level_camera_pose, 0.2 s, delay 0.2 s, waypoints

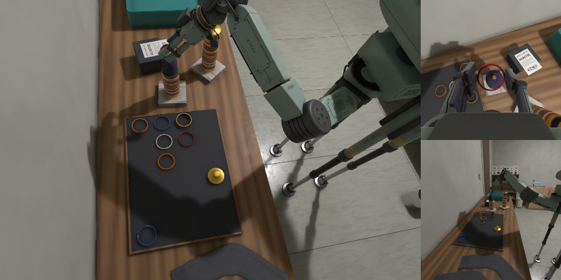R -72 575 574, -65 76 5, 15 6 99, 59. Base. Camera 841, 9 91 41, 100 -9 0
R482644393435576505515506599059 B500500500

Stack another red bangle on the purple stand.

R481646395435576505514506599057
